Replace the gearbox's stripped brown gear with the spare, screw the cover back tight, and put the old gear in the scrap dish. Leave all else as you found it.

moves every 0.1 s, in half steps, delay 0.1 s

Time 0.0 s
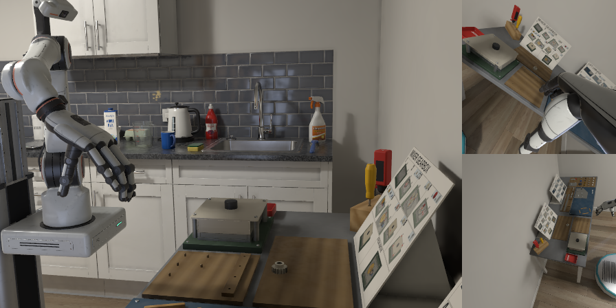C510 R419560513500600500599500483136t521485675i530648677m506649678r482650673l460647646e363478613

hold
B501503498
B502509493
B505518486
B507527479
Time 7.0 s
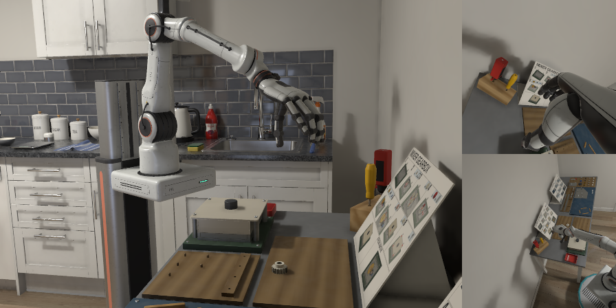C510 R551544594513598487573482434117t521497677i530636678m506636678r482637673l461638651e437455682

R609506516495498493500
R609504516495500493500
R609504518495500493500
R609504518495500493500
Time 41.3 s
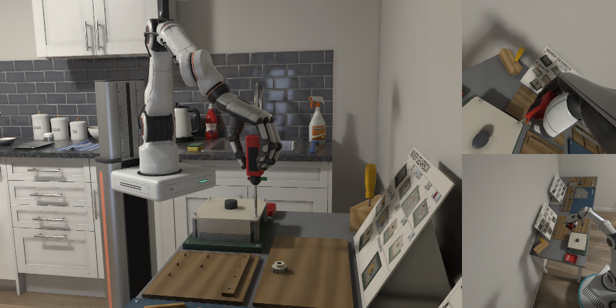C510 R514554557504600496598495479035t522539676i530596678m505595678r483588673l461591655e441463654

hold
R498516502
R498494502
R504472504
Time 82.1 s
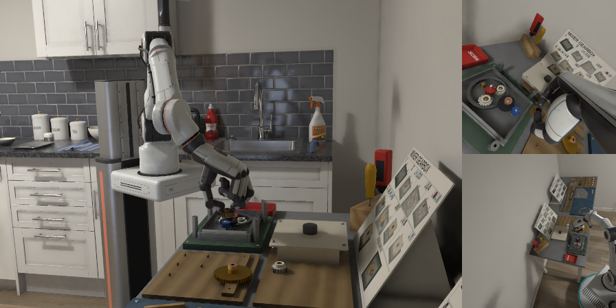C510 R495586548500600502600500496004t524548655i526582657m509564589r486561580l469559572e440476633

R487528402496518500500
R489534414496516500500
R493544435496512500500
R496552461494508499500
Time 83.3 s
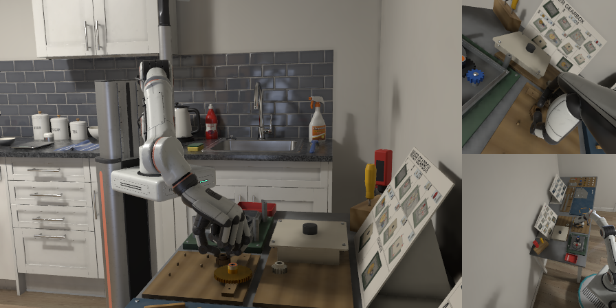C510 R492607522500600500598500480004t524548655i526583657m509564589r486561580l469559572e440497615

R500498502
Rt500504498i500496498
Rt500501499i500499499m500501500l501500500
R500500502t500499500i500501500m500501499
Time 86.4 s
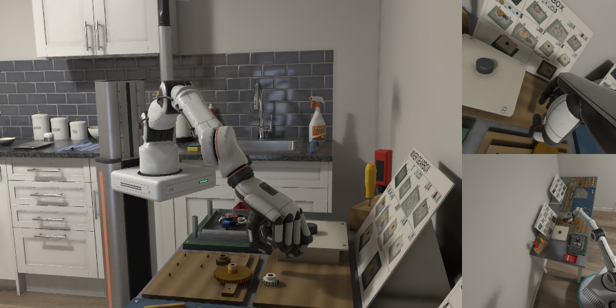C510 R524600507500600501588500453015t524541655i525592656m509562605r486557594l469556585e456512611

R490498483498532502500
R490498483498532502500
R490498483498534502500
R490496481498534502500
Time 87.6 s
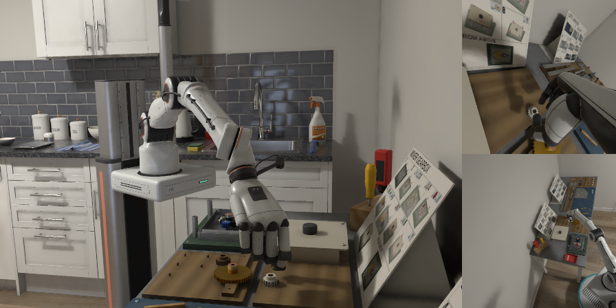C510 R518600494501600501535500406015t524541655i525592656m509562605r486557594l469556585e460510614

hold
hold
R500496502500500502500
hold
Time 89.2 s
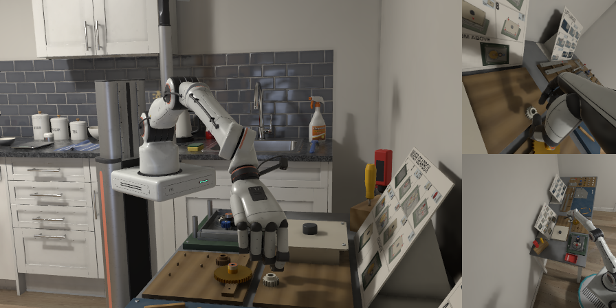C510 R518601493500600500532500405015t524541655i525592656m509562605r486557594l469556585e460510614

R504532502
R502524502
R500512502
hold
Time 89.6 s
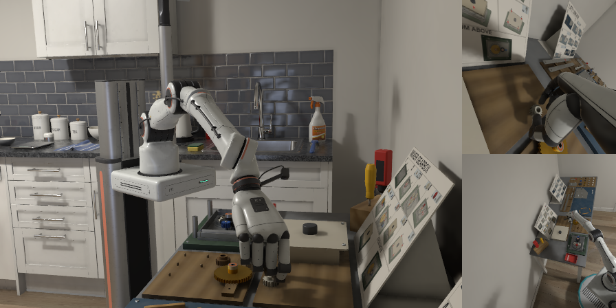C510 R519607493500600500532500405015t524541655i525592656m509562605r486557594l469556585e461513613

hold
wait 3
Rt500505500i500496500
hold
Ri500495500
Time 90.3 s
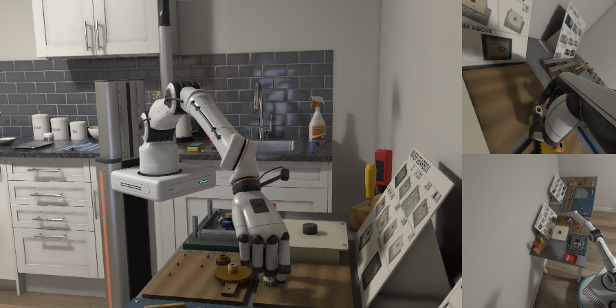C510 R519607493500600500532500405011t524543655i525590656m509562605r486557594l469556585e461513613

Rt500502500i500495500
Rt500502500
Rt500502500i501495500
Rt500503500i501495500
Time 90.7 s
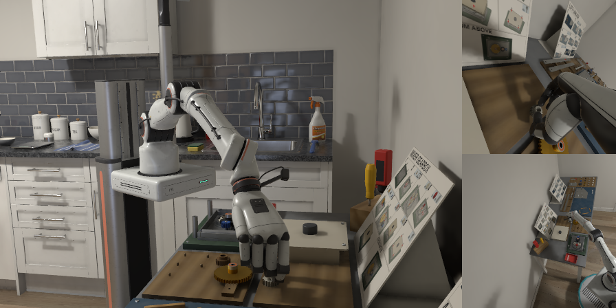C510 R519607493500600500532500405005t524547655i525585656m509562605r486557594l469556585e461513613

Rt500499500i500499500
Rt500502498i500498498r500500499l501500499
Rt500503498i500498498m500500497r500501497l501500497
Rt501505498i501496498m500500496r500500496l501500496
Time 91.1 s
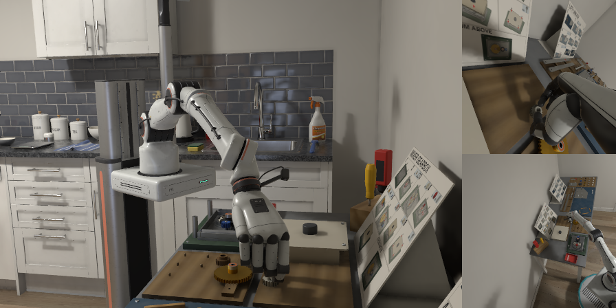C510 R519607493500600500532500405004t524547654i526583656m509562605r486557593l470556584e461513613

Rm500500495r500500496
Rm500500496r500501496l500501497
Rm500500496l500501497
Rt500505498i500495498m500500496r499501497l500501497
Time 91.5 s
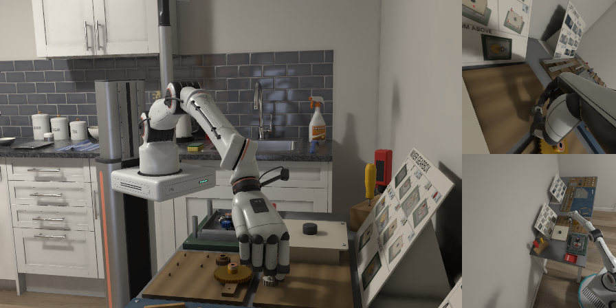C510 R519607493500600500532500405004t524548654i526583656m509562599r486558588l470556580e461513613

R500490502t501506498r499501497l500501497
R500476502i501494498m500501497r499501497
R498454502t501507497m500501497r500501497l500501498
R498434504t501508497i501493497m500501497r500501497l501501498
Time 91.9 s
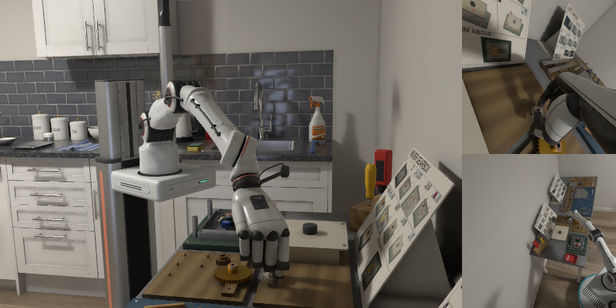C510 R519604493500600500532500405004t525548654i526583656m509563595r486559585l469558576e461512614

R496428518500494500500t500509497i501492497m500500497l501501498
R489436545500486500500t501509496i502491496r500501497l500501498
R480456572502476500500t501510496m500501498r500502498
R476476590502470500500
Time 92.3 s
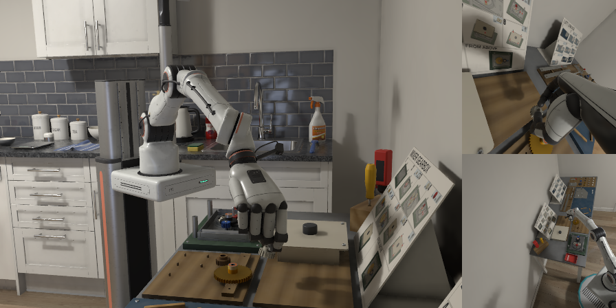C510 R517591499500600499539499408003t525548655i526583657m509563591r486560581l469559574e459501618

R475492598502466500500
R473498602502466500500i501490495m500500499r499501499l501500499
R472498604504466498500
R472496606504464498500
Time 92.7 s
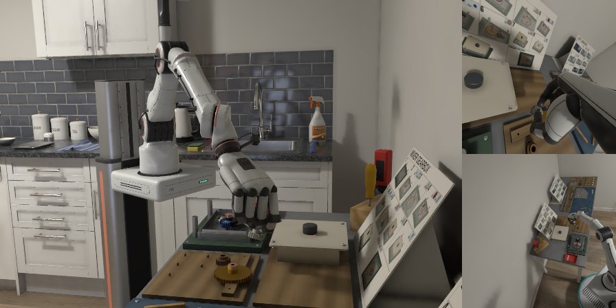C510 R512589520500600498560499420004t525548655i526583657m509564590r486561580l469559573e452482630

R474496606504462500500
R474496606504462500500
R477498602504464498500
R479498600506464499500
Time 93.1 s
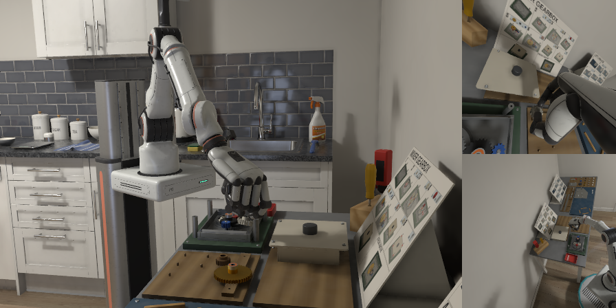C510 R506588542500600498580499440004t525548655i525583657m509564590r485561580l469559573e445471641

R484498593506464501500
R487496581504464500500
R490496569504464500500
R493498568504462500500
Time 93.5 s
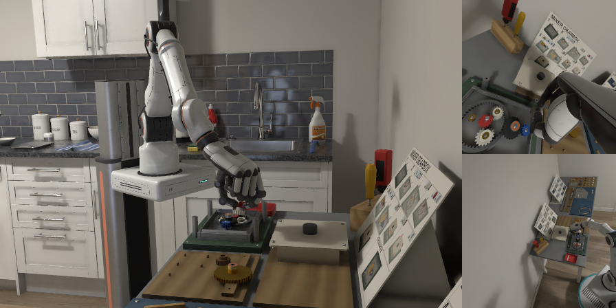C510 R503587561500600498593499463004t525548655i525583657m509564590r485561580l469559573e441465650

R493498568504462500500
R493496566504464500500
R495496566504464500500
R496496568506464501500
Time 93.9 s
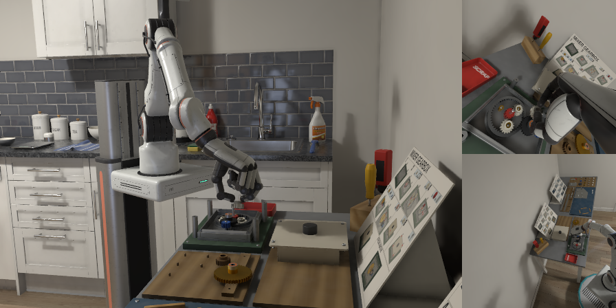C510 R502586575500600498599500489004t525548655i525583657m509564590r485561580l469559573e439463654

R495498568504464500500
R495496564504466500500
R496500556504470500500
R496510540504478500500
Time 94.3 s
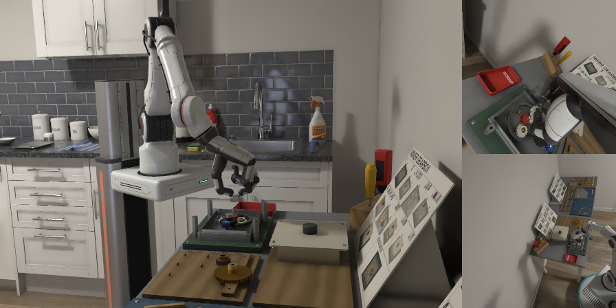C510 R501586589500600498599500515004t525548655i525583657m509564590r485561580l469559573e439461658

R497514524504488500500
hold
R500500502502498500500
hold
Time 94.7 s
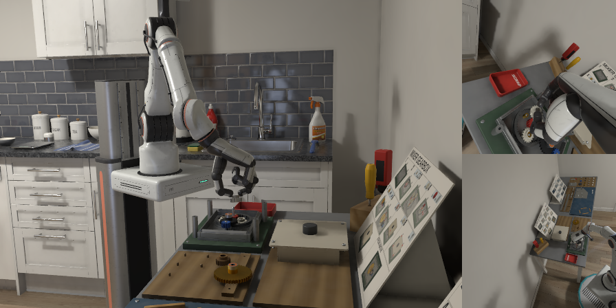C510 R501588593500600500597500523004t525548655i525583657m509564590r485561580l469559573e439461658

hold
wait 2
R498500500
hold
hold
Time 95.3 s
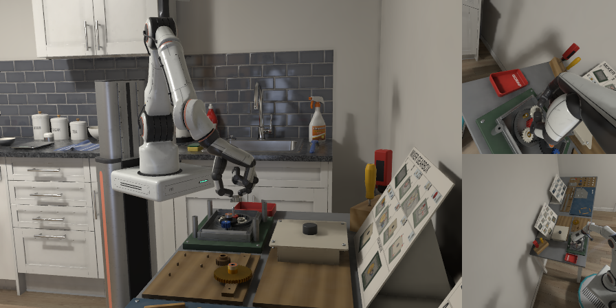C510 R500588593500600500597500523004t525548655i525583657m509564590r485561580l469559573e439461657

hold
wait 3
R499518506
R499536510
R499544508
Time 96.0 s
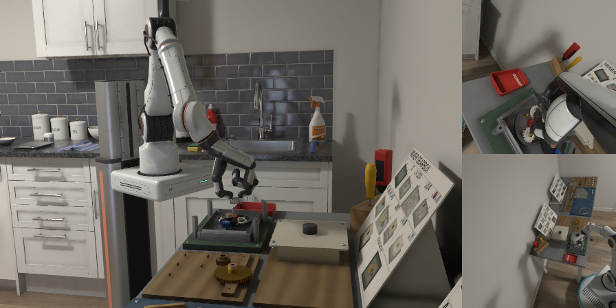C510 R500591594500600500597500523004t525548655i525583657m509564590r485561580l469559573e440462656

R500536504
R500522504
hold
hold
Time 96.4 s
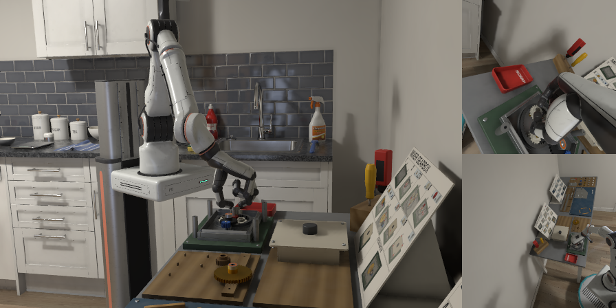C510 R501597594500600500597500524004t525548655i525583657m509564590r485561580l469559573e441464652

hold
R498500500
hold
R500502500
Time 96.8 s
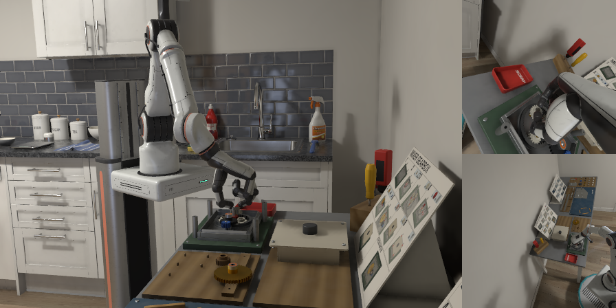C510 R501597594500600500597500523004t525548655i525583657m509564590r485561580l469559573e441463653

R502504500
R500504502
R498504504
R496504504
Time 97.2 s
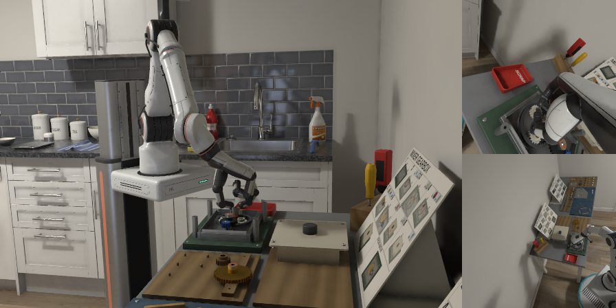C510 R501598594500600500597500523004t525548655i525583657m509564590r485561580l469559573e441464652

R494504501
hold
R496506500
R498506498
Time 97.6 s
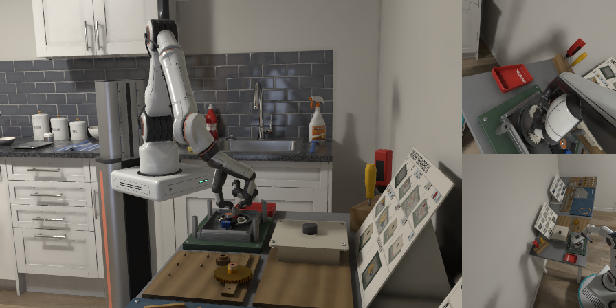C510 R500598594500600500597500523004t525548655i525583657m509564590r485561580l469559573e441464652

R500506498
Rt500509497m500500499r500500499
R500508502
hold
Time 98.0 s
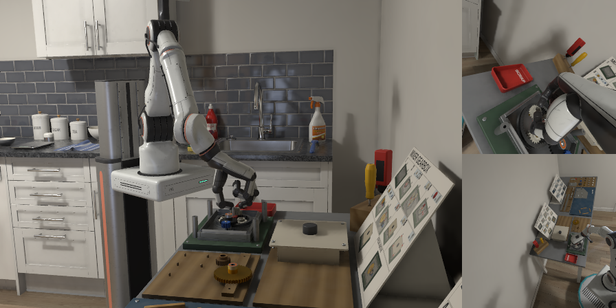C510 R501598594500600500597500523004t525548655i525583657m509564589r485561580l469559573e441464652

R496510504
hold
hold
hold
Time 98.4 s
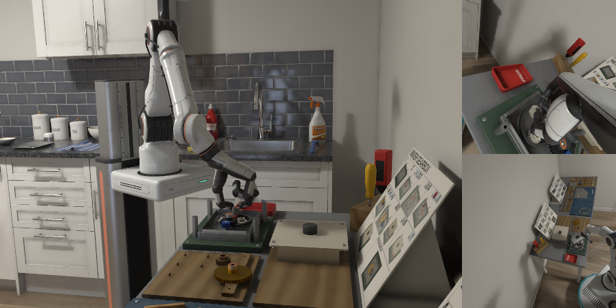C510 R501598594500600500597500523004t524548655i525583657m510564589r485561580l469559572e441464652

R496502502
R498498502
R500500502
R502502500
